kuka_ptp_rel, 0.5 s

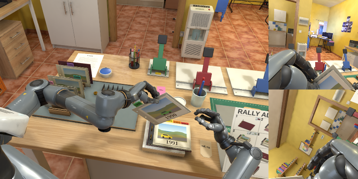R joints 34 42 7 61 141 -80 13, 631 -289 255, -31 91 28, 95 27 17, 13, tips 17 32 123, 25 62 125, 6 62 125, -13 41 67. L joints 76 38 -64 121 19 -82 130, 561 -124 322, 44 -64 -63, -89 -36 -26, 0, tips 17 -40 123, 24 -55 124, 6 -54 124, -14 -43 56. Torso joints 555. Base. Camera 12 -329 870, 66 37 -65, 50 -86 3

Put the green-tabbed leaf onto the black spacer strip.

R: PTP_REL {A1 -1.89, A2 -0.26, A3 -0.14, A4 4.15, A5 0.22, A6 2.43, A7 0.83}
R: GRIP(13.1)
L: PTP_REL {A1 -0.06, A2 -0.10, A3 -0.17, A4 -0.12, A5 -0.62, A6 0.11, A7 0.21}
